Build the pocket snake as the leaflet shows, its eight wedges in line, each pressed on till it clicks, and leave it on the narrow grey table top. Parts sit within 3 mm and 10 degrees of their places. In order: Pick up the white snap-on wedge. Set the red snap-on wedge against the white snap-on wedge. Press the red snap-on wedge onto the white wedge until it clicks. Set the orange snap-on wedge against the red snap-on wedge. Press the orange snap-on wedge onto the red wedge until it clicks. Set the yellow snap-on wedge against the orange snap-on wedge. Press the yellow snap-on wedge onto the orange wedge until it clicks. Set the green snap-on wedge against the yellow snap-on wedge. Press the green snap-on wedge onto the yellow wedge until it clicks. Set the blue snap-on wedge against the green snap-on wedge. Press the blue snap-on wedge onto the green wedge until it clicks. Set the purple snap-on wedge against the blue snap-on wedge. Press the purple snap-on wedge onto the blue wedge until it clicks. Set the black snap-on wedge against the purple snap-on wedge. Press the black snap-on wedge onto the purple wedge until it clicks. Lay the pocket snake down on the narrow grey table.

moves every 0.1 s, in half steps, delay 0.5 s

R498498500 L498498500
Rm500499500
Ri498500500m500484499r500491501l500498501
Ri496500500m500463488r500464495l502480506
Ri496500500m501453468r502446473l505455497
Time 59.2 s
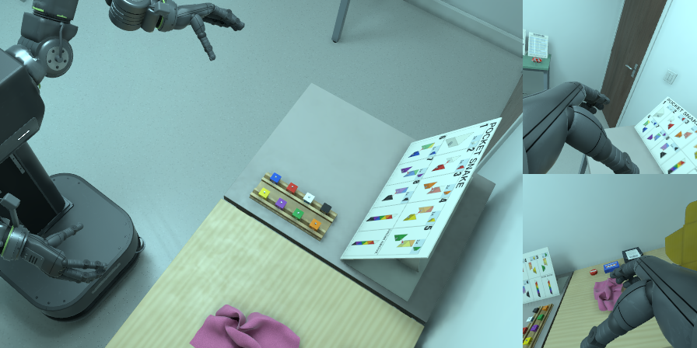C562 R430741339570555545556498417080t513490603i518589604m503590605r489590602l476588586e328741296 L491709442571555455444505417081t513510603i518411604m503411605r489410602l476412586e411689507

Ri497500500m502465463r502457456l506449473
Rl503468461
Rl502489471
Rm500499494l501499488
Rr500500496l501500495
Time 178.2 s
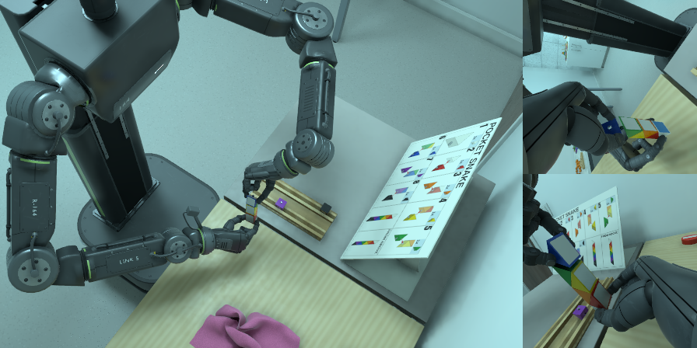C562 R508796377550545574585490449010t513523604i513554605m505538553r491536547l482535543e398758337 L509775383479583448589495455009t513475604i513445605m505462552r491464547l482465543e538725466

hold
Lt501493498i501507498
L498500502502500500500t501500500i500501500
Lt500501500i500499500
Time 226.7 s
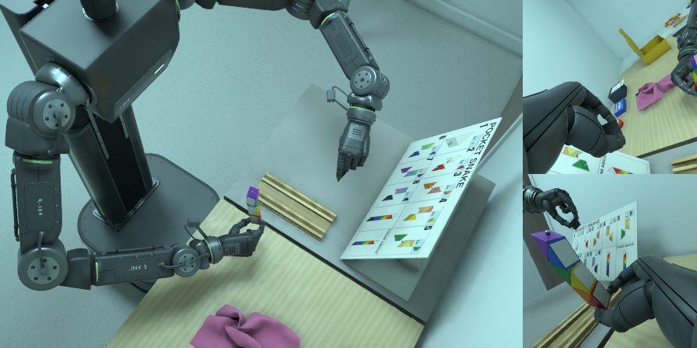C562 R511795376546542579589472463010t513523604i513554606m505538553r491536547l482535543e402760338 L556759393491590457548542577010t513476604i513446605m505462553r492465547l482465543e538730493

L379500479480590455500e513436446
L379500479481584459500e508442443
L379500479484574463500e504442444
L381500481487562468500e500454443
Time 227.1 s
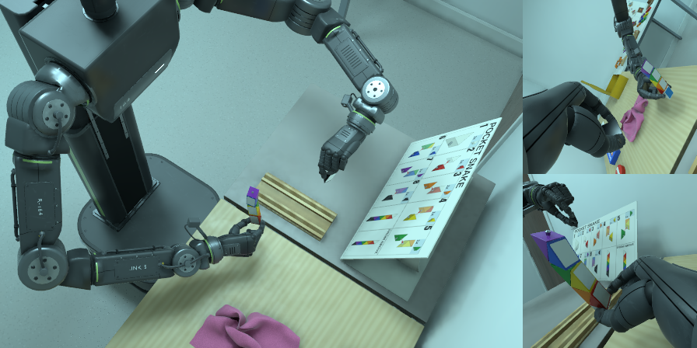C562 R511795376546542579589472463010t513523604i513554606m505538553r491536547l482535543e402760338 L546759391490586450586533539010t513476604i513446605m505462553r492465547l482465543e538731484

L399502485491548475500
L420508489492534483500
L452516496496520491500
L476524503
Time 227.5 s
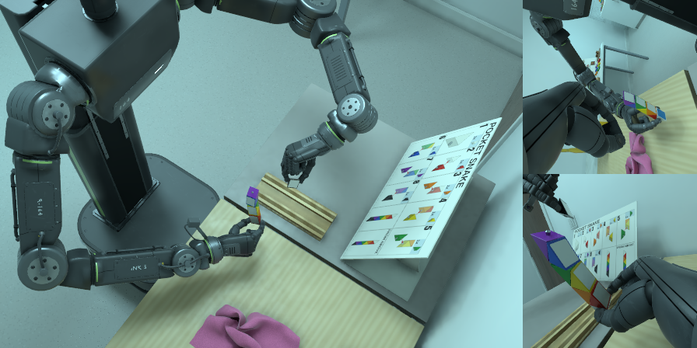C562 R511795376546542579589472463010t513523604i513554606m505538553r491536547l482535543e402760338 L523758386485583446598506481010t513476604i513446605m505462553r492465547l482465543e540720475

L494528510
L500528510
L502520508
hold
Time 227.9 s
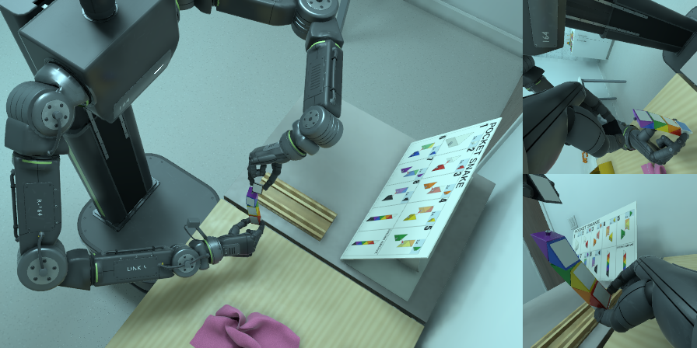C562 R511795376546542579589472463010t513523604i513554606m505538553r491536547l482535543e402761338 L508759383482582446591493460010t513476604i513446605m505462553r492465547l482465543e539717469

L501504504
hold
hold
L498498502
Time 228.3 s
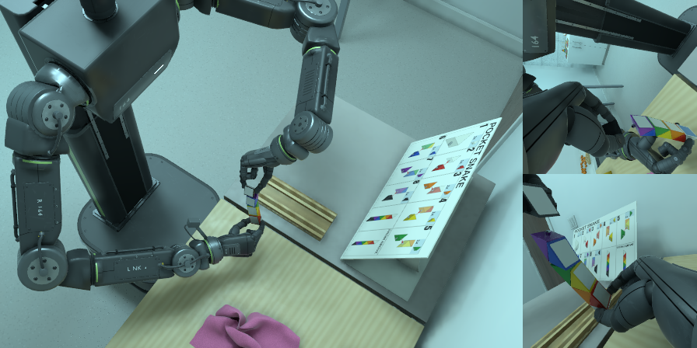C562 R511795376546542579589472463010t513523604i513554606m505538553r491536547l482535543e402760338 L507764384481582446590492457010t513476604i513446605m505462553r492465547l482465543e539720469

hold
hold
L500500500502500500500
Rt501513497i502485495 L502502502504500499500
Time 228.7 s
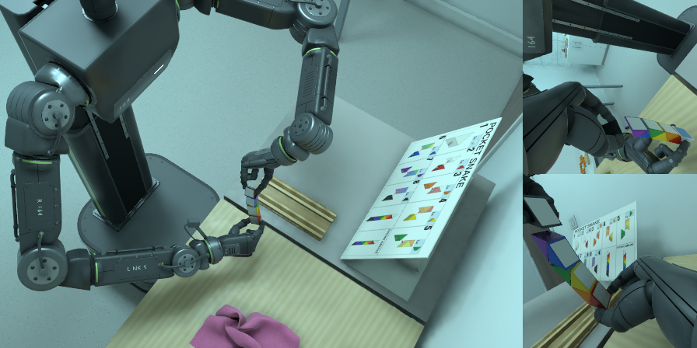C562 R511795376546542579589472463010t513523604i513554606m505538553r491536547l482535543e402760338 L507765385481582446590492458010t513476604i513446605m505462553r492465547l482465543e539720469

L502504502
L501504504
L501506506
L501506506
L501506506
L501504506
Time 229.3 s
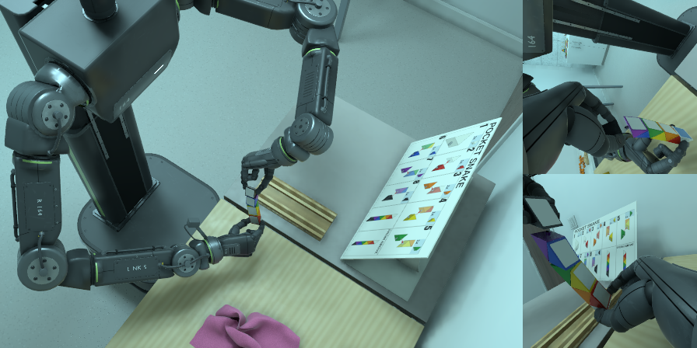C562 R511795376546542579589472463010t513523604i513554606m505538553r491536547l482535543e402761338 L508765385481583447590493457010t513476604i513446605m505462553r492465547l482465543e539720469

hold
hold
L498500502
hold
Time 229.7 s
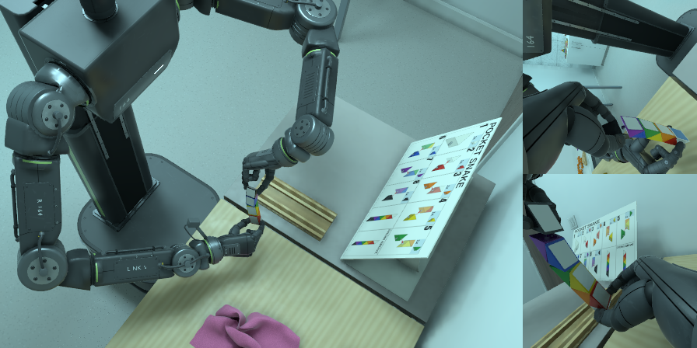C562 R511795376546542579589472463010t513523604i513553605m505538553r491536547l482535543e402761338 L508767385482583447590493457010t513476604i513446605m505462553r492465547l482465543e539721469

hold
L498496500
L496494499500498500500
L495490497e500488492
L495490495
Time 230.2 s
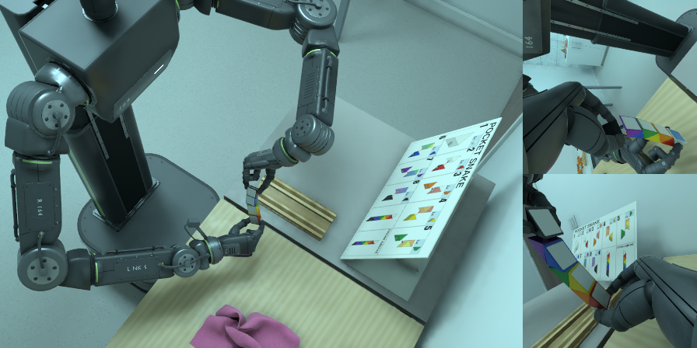C562 R511795376546542579589472463010t513523604i513553605m505538553r491536547l482535543e402761338 L508767386482583447590493458010t513476604i513446605m505462553r492465547l482465543e539721470

L495490497
hold
hold
hold
hold
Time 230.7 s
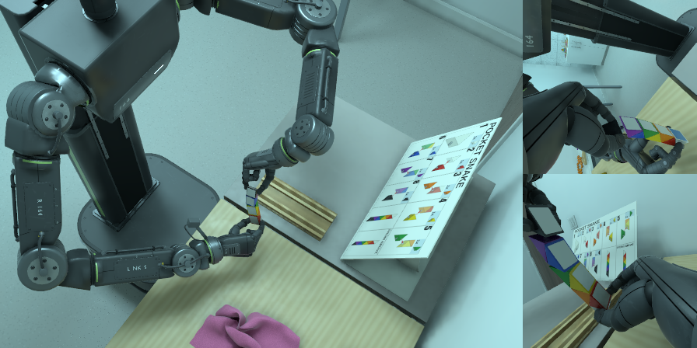C562 R511795376546542579589472463010t513523604i513553605m505538553r491536547l482535543e402760338 L508766385482583447591493458010t513476604i513446605m505462553r492465547l482465543e539719469

hold
hold
hold
hold
hold
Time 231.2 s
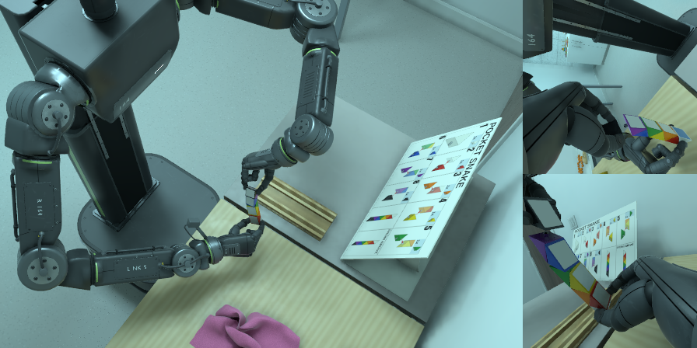C562 R511795376546542579589472463010t513523604i513553605m505538553r491536547l482535543e402760338 L508765384482583447591493458010t513476604i513446605m505462553r492465547l482465543e539719469

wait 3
L497500505500502498500
L497502507499504496500
L497502507
L499504506
L499504506
L501506506
L501506506
L501506506500500498500
hold
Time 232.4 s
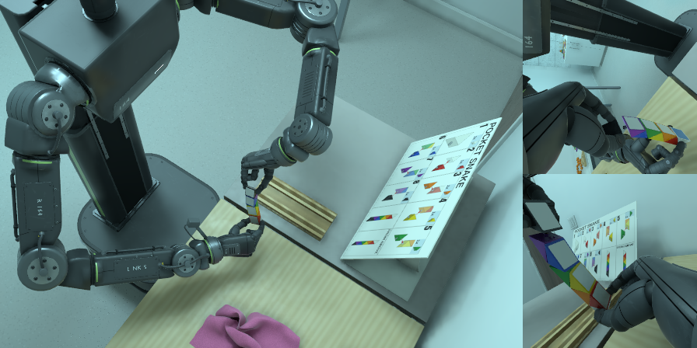C562 R511795376546542579589472463010t513523604i513553605m505538553r491536547l482535543e402760338 L508766385483583447590491457010t513476604i513446605m505462553r492465547l482465543e539719469

hold
hold
Lt501489497i502511497r500499500
Rt502514496i502486495 Lt500496499i500504499
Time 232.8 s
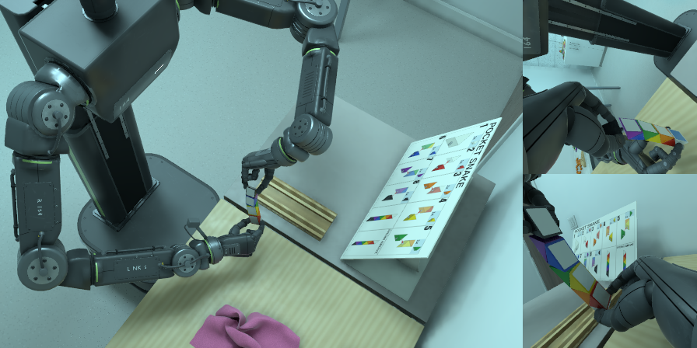C562 R511795376546542579589472463010t513523604i513553605m505538553r491536547l482535543e402760338 L508767386483583447590491457010t513476604i513446605m505462553r492465547l482465543e539720470

Lt500501500i500499500r500501500
Lt500501500i500499500r500501500
Lt500502500i500498500
Lt500502500i500498500
Lt500506500i500494500m500500501r500500501l500501501
L498498502t500505500m500501505r500501503
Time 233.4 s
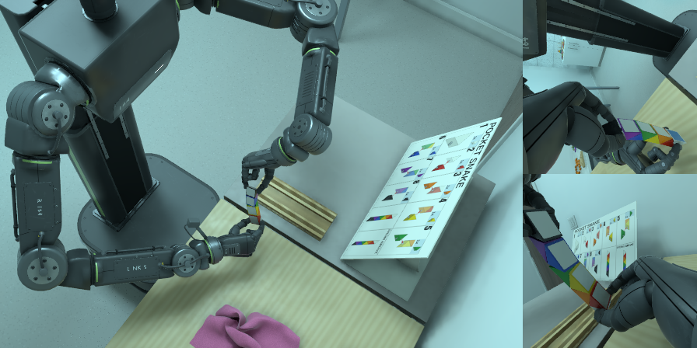C562 R511795376546542579589472463010t513523604i513553605m505538553r491536547l482535543e402760338 L508767386483583447590491457011t513477604i512445606m505462553r492464547l482465543e539719470

L499492506m500500505l500502504
L501482512m500500505r500501506
L504474518m500500505
L505468521502498502500l501500504
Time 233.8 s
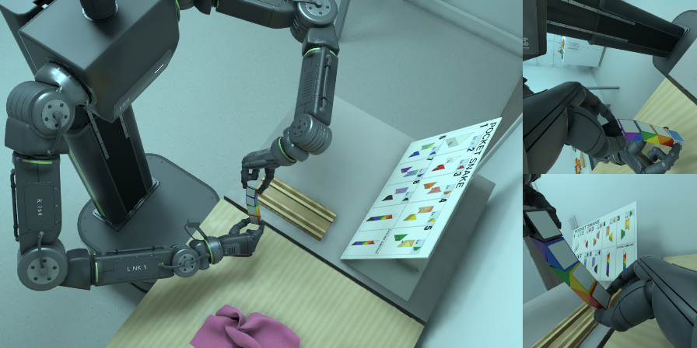C562 R511795376546542579589472463010t513523604i513553605m505538553r491536547l482535543e402760338 L508767386483583447590491457016t513480604i512442606m505462553r492465547l482465543e539719470

L505470521504484509500m500500502r500500502
L504474520507468521500m500500501l500500501
L503486514510446537500l500500501e503514551
L504496507515428548500e501522559
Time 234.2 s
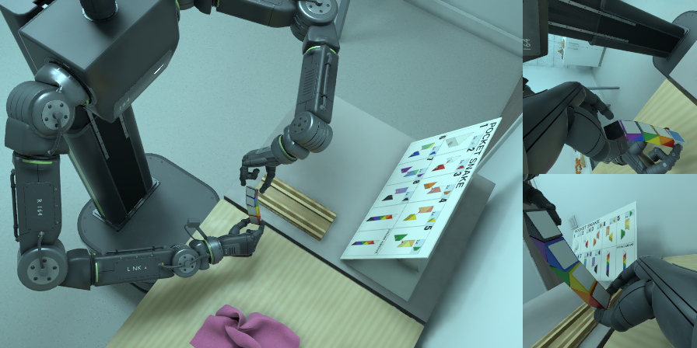C562 R511795376546542579589472463010t513523604i513553605m505538553r491536547l482535543e402760338 L509765388483583447590490457021t512484604i512438606m505463560r492467554l482467547e540718471

L501502504516416556500e497528572
L501504504517410558500
L501504504517408558500
L501504504517408558500e489516574
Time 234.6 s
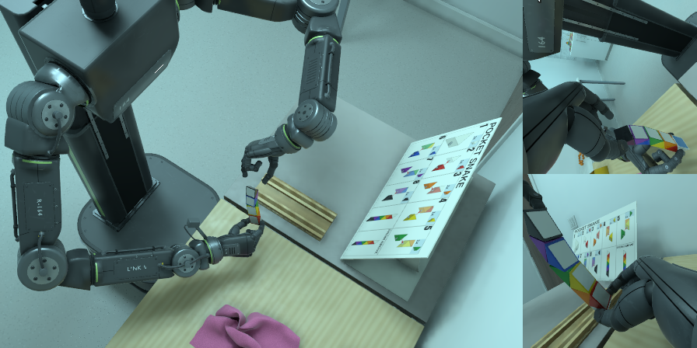C562 R511795376546542579589472463010t513523604i513553605m505538553r491536547l482535543e402760338 L509761390483583447596502472021t512484604i512437606m505463562r492467555l482467549e540718478

L498502502515412558500
L498500502514418554500
L498500502509434543500
L498498500506454529500
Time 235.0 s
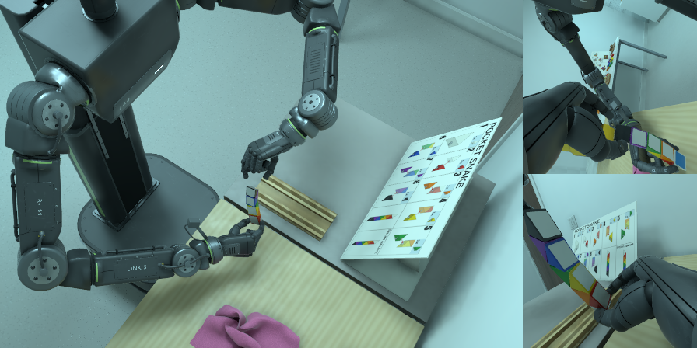C562 R511795376546542579589472463010t513523604i513553605m505538553r491536547l482535543e402760338 L510762391483583447587537531021t513484604i513437606m505463562r492467555l482467550e540723490

L496498501503474516500
hold
hold
hold
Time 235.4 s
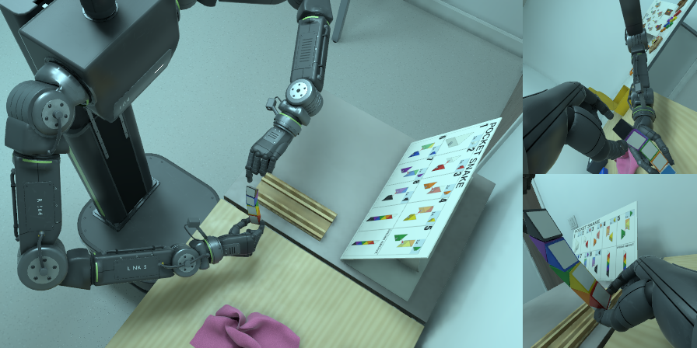C562 R511795376546542579589472463010t513523604i513553605m505538553r491536547l482535543e402760338 L510762391483583447553553566021t513484604i513437606m505463562r492467555l482467550e538722500

hold
Lt500501500i500499500m500500501
Lt500506501i501492501m499500508
Lt500516502i503483501m498488530
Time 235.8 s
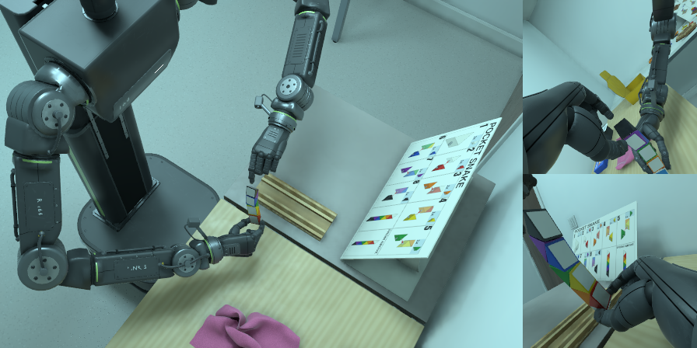C562 R511795376546542579589472463010t513523604i513553605m505538553r491536547l482535543e402760338 L510762391483582446542556572021t513484604i513437606m505463562r492467555l482467550e538720501

Lt500521500i506478499m499469540
Lt500520498i504483498m499451533
Li505490498m501458514
Lm502477501
Lm501491498
Li500499500m501496500
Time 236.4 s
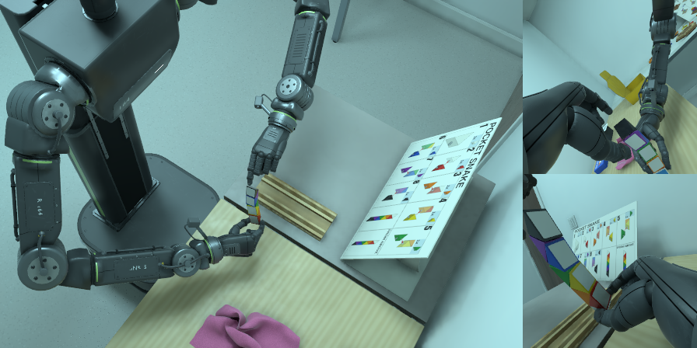C562 R511795376546542579589472463010t513523604i513553605m505538553r491536547l482535543e402760338 L510762391483582446542556572058t512502606i517417606m504445599r492467555l482467550e538720501

hold
hold
L498500498t500490501i500505501m500507500
L497502497t500484502i500510501m500512500
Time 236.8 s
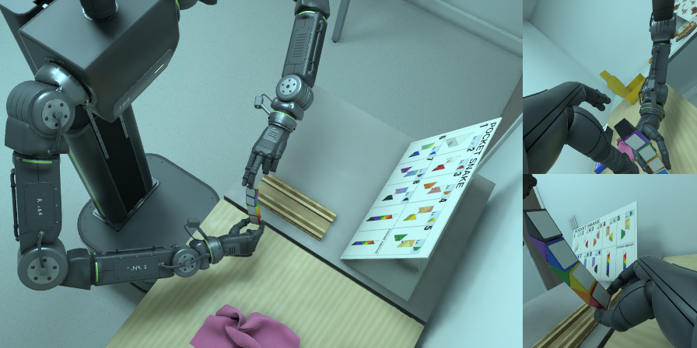C562 R511795376546542579589472463010t513523604i513553605m505538553r491536547l482535543e402760338 L510762391483582446542556572081t512510603i520411604m505413605r492467555l482467550e538720501

L494506493t500485501i500511500m500511500
L494508491t500488500m500511500
L494510489t500491500i500508499m500512500
L494512489m500510500
L491514488t500497500i500505500m500505500
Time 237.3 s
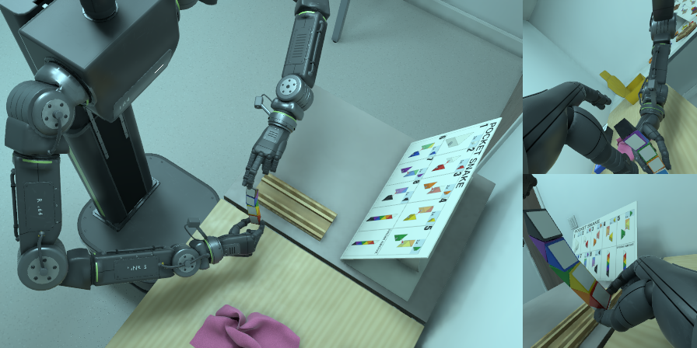C562 R511795376546542579589472463010t513523604i513553605m505538553r491536547l482535543e402760338 L510762390483582446542556572067t512499605i520420607m505419606r492467555l482467550e538721501

L493518487t500501500i500501500m500501500
L494518489t501493499i500504500m500504499l500500499
L496518493t500499500i500502500m500501500l501500500
L497516495t500494499i500504500m500504499e501504487
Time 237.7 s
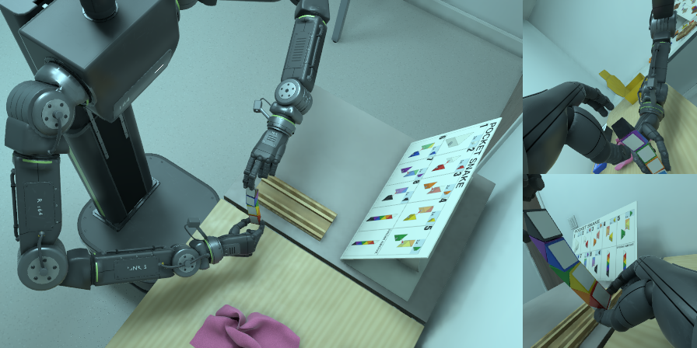C562 R511795376546542579589472463010t513523604i513553605m505538553r491536547l482535543e402760338 L509764388483582446542556572046t512489605i520429605m505432606r492467555l482467550e539722499

L497516497t500503500i500501500m500499500l500500501e501504485
L497512497e500506490
L498508498502500500500t500499500i500502500m500502500e499510494
L498504498502500502500t500496500i500508500m500506500e499508496
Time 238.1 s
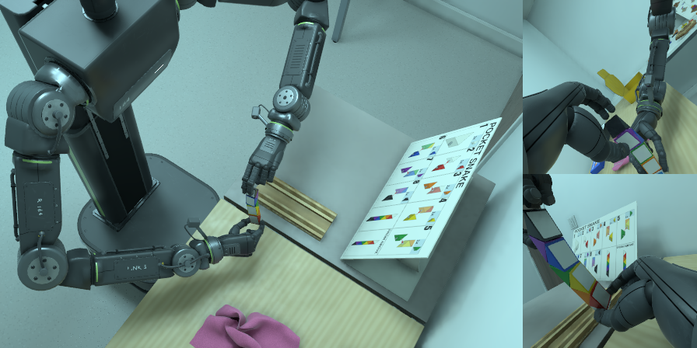C562 R511795376546542579589472463010t513523604i513553605m505538553r491536547l482535543e402760338 L508767386483582446542556572039t513485604i519432605m505434605r492467555l482467550e539724496

Lt500495500i500510500m500507500e500506498
Lt500496500i500505500
L498498502t500496500i500504500m500505500
hold
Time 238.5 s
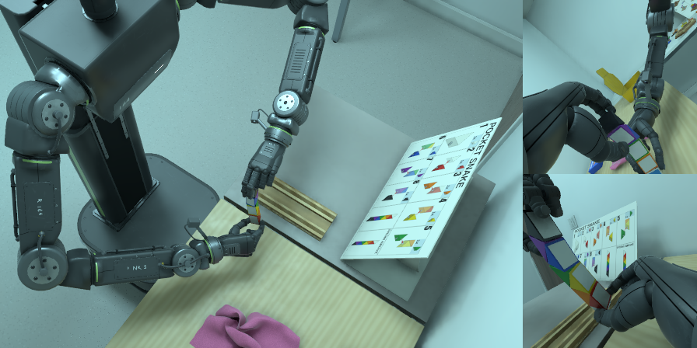C562 R511795376546542579589472463010t513523604i513553605m505538553r491536547l482535543e402760338 L508769385483583446542556572040t513487604i519434605m505434605r492467555l482467550e539725495

Lt500496500i500505500m500505500
Lt500496500i500505500m500505500
Lt500496500i500505500m500505500
Lt500496500i500505500m500505500
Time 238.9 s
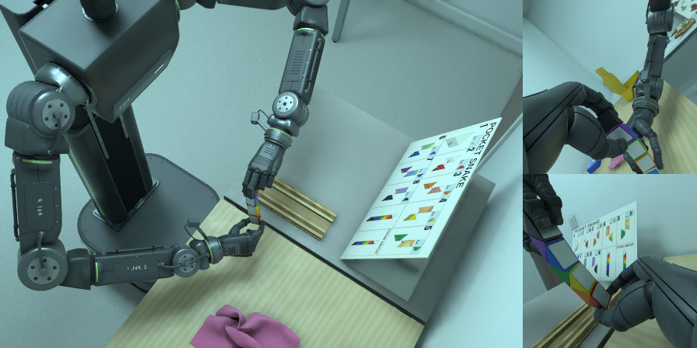C562 R511795376546542579589472463010t513523604i513553605m505538553r491536547l482535543e402760338 L508770385482583447541555572027t513481604i519442605m505442605r492467555l482467550e539726495

L498498500500500498500t500501500i500505500m500505500
Lt500496499i500502499m500501499l500500499
Lt501486496i499505498m500504497r500499499l500500498
Lt502474491i498509496m499508495r500500498l501500498
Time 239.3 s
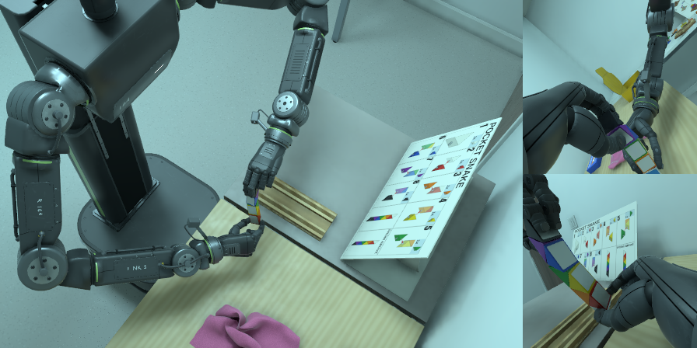C562 R511795376546542579589472463010t513523604i513553605m505538553r491536547l482535543e402760338 L508770385482583447541555572017t513477604i520447605m505447605r492467555l482467550e539726495

Lt503470486i498514494m499513493r500500497l501500498
Lt503472488l501500498
Lt503472488i498516494m499515493r500500498l501500498
Lt503473488r500500498l500500498
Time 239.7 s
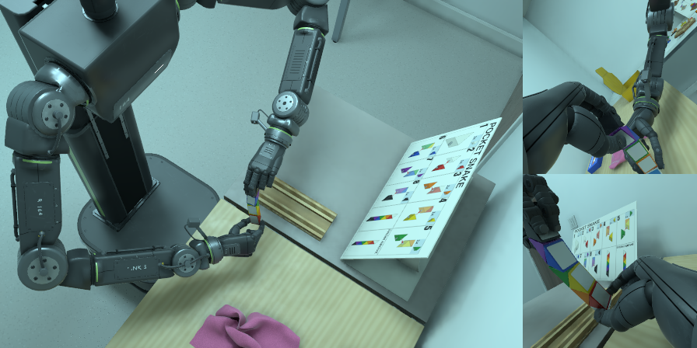C562 R511795376546542579589472463010t513523604i513553605m505538553r491536547l482535543e402760338 L508770385483583447542555572015t513477604i520450605m506449605r492466555l482467550e539725494

Lr500500498l500500498
L498498502498500500500t504472487m500514493r500500498l500500498
Lr500500498
Li496515493r500499498l500499498
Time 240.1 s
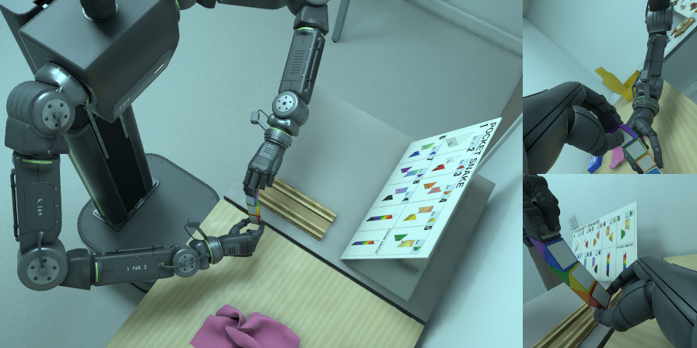C562 R511795376546542579589472463010t513523604i513553605m505538553r491536547l482535543e402760338 L508770385483583447542555573012t513474604i521450605m505449605r492466552l483467547e539725494

hold
hold
Lr499499499l500499499
hold
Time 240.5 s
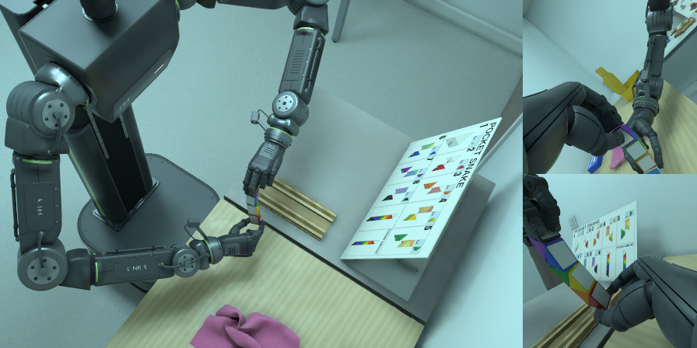C562 R511795376546542579589472463010t513523604i513553605m505538553r491536547l482535543e402760338 L508770385483583447542555572012t513474604i521450605m506450605r492467550l482467545e539726495

hold
Rt501515496i502487496 Lr500499499l500499500
hold
hold
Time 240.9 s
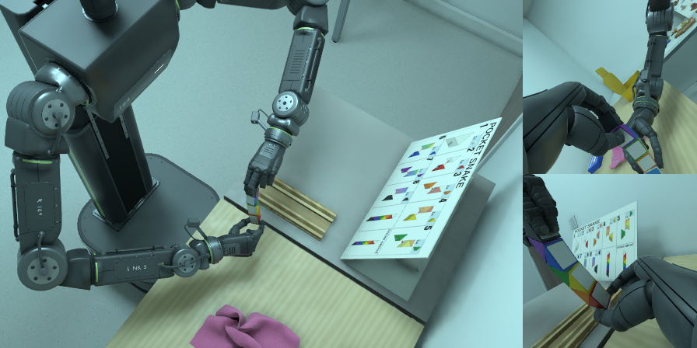C562 R511795376546542579589472463010t513523604i513553605m505538553r491536547l482535543e402760338 L508770385483583447542555572012t513474604i519450605m507450605r491465547l482465543e539726495

Lr500499500
hold
Lt502478492i499512496m498511495
L496498501500500502500t501492498i500504499m499504499
Lt500501500i500499500m500499500r500501500
L498500500t500501500i499499500
Lt500501499i499498499m501498499
Lt500501500i499498500m501498500
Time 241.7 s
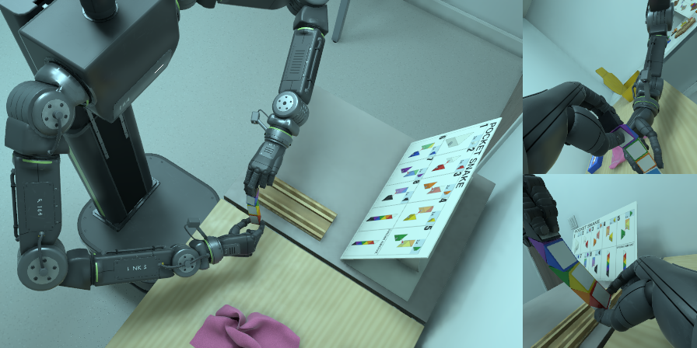C562 R511795376546542579589472463010t513523604i513554605m505538553r491536547l482535543e402760338 L508770385483583447542555572012t513474604i519450605m507450605r492464547l482465543e539726495

L498496502t500504500i500494500m500494500r500500501l500501501
L499488504t500510500i500489500m499489500r500501503l500500502
L500480510t500507500i501491500l500501503
L502466518r500501506l501502505
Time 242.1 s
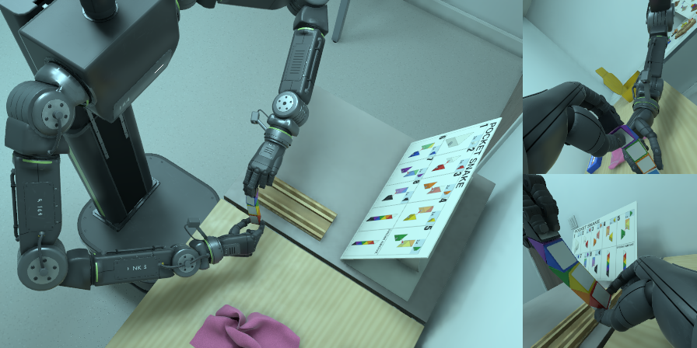C562 R511795376546542579589472463010t513523604i513554605m505538553r491536547l482535543e402760338 L508770385482583447541555572016t513477604i519448606m507448605r492465547l482465543e539726495

L504458528500500498500m499498500
L506462527m499500500l500500502
L505472523r500500502l500500501
L503486514l500500501
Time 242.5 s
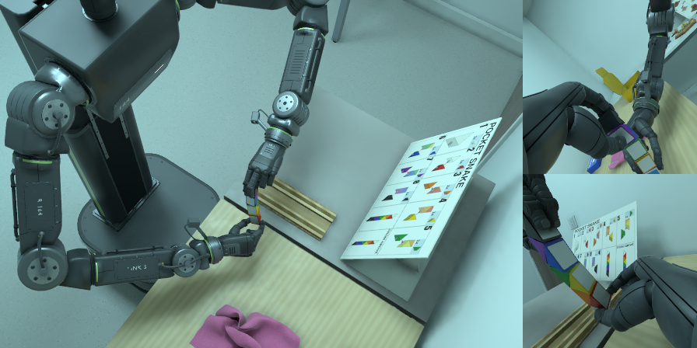C562 R511795376546542579589472463010t513523604i513554605m505538553r491536547l482535543e402760338 L508769386482583447541555572031t513483604i519440605m507440605r492465549l481465544e539725495

Lt499500500
Ll500500501
hold
hold
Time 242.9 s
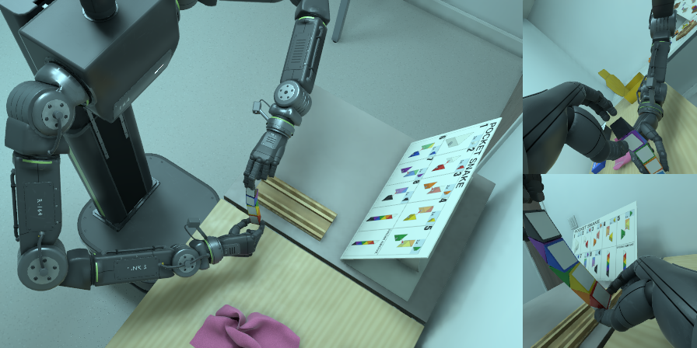C562 R511795376546542579589472463010t513523604i513554605m505538553r491536547l482535543e402761338 L509763390483583447541555572036t513485604i520437605m505436605r492466554l482467548e539720500

L498500500t500503500i500497500m500497500
L495502497498500500500
L495506495496500501500i500497500
L494508493
L494510491496498501500
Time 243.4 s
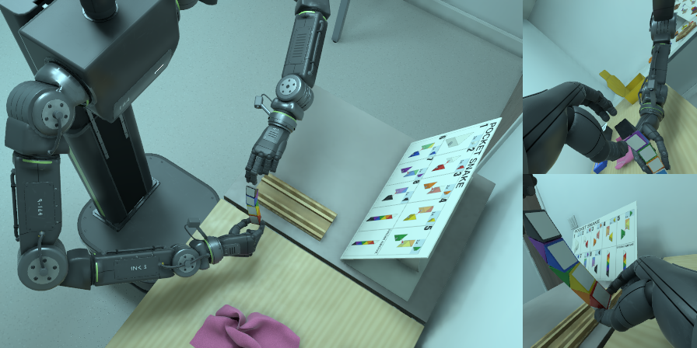C562 R511795376546542579589472463010t513523604i513554605m505538553r491536547l482535543e402760338 L510762391483583447541555572036t512485604i520437605m505436605r492466555l482467550e538720501

L492512490496498501500
L492516490496500501500e499518488
L492520490496500501500
L494520489
L496520491
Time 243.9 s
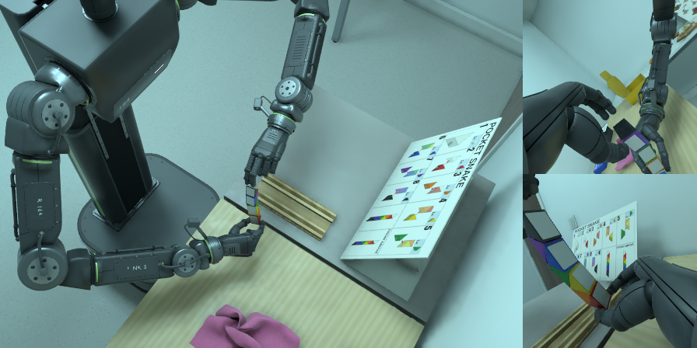C562 R511795376546542579589472463010t513523604i513554605m505538553r491536547l482535543e402760338 L509763389483582445541557571042t512488604i520434605m505433605r492466555l482467550e538723500

L496516493
L497516495
L497512497
L498508498t500496500i500503500m500503500
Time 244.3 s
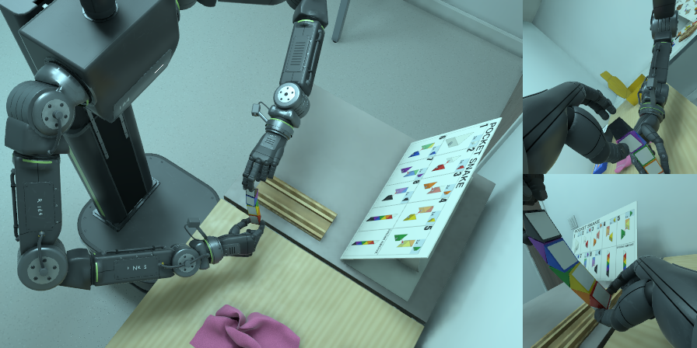C562 R511795376546542579589472463010t513523604i513554605m505538553r491536547l482535543e402760338 L508766387482580443540559570042t512488604i520433605m505433605r492466555l482467550e538726498

Lt500494500i500509500m500508500
L498500502500502500500i500505500m500510500
Lt500496500i500506500m500505500
Lt500497500i500504500m500504500
